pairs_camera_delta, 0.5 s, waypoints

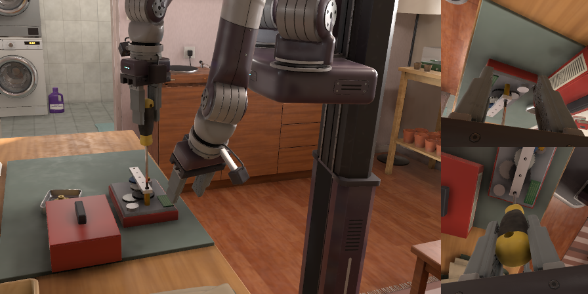R -158 -65 959, -5 95 32, 64 -22 74, 32. L -68 86 883, -33 71 62, -79 15 -59, 50. Base. Camera 1331, 4 -95 -31

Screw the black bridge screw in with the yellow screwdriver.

R: position x=-1 y=+4 z=+1 rotation rx=-2.6 ry=+63.3 rz=+21.1 grip=-32 | L: position x=+0 y=+0 z=+0 rotation rx=+0.0 ry=+0.0 rz=-0.1 | base forward=+0 left=+0 turn_left=+0.0
